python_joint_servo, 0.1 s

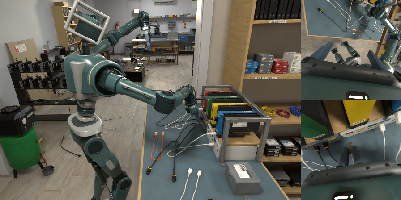R joints 64 65 -76 97 55 -75 77, 513 -413 937, 31 -25 -92, -64 -77 0, 15. L joints 115 19 -75 70 -55 99 -153, 453 10 1329, -9 -43 -90, -59 -71 40, 110. Torso joints 461. Base. Camera -287 -1109 1514, 51 77 -39, 83 -56 -3
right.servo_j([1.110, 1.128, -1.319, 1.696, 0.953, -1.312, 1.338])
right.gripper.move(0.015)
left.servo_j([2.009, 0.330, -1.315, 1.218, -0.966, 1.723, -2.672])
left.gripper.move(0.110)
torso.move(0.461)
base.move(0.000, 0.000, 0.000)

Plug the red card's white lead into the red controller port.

right.servo_j([1.012, 1.114, -1.360, 1.675, 0.770, -1.146, 1.375])
right.gripper.move(0.000)
